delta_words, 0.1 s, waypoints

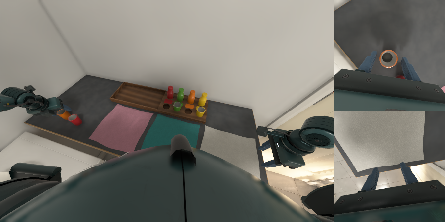R 383 453 132, 2 100 1, 29 -2 96, 56. L -572 473 371, -18 90 39, 91 0 42, 64. Base. Head 6 52. Camera 529, 0 78 62, 100 0 0

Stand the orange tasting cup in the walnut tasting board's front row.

R right 0 tipaway 0 L down 4 tipaway 0 E499500
